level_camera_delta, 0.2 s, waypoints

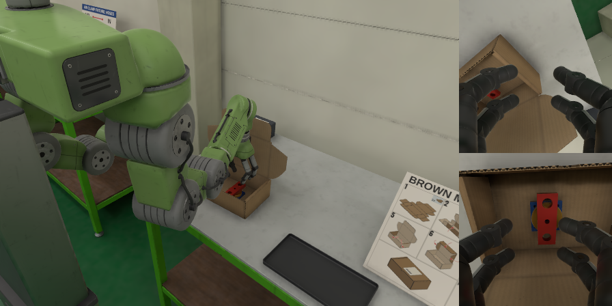R 35 704 950, -1 100 1, -78 -2 63, 47, tips 19 -31 147, 18 32 147, -18 32 147, -18 -32 147. L -166 625 1056, 25 96 13, -25 -7 97, 37, tips 18 26 147, 18 -27 147, -18 -26 147, -18 26 146. Base. Camera 1614, 0 54 84, 100 0 0

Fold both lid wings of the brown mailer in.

R521467483504516517492t500504500i500495500m500495500r500505500 L510495531505534501499t500499500i500500500m500500500r500500500 B500500500
